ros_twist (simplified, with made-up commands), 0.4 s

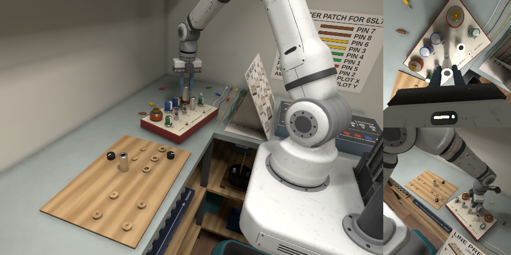R 515 -292 171, -1 0 -100, -81 -59 0, 26. Base. Camera 174 556 537, 29 -80 -52, -93 -37 6

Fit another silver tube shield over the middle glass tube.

twist: {linear: {x: 0.000, y: 0.000, z: -0.022}, angular: {x: 0.00, y: 0.00, z: 0.00}}
gripper: {position: 0.018}
cmd_vel: {linear: {x: 0.000, y: 0.000}, angular: {z: 0.000}}
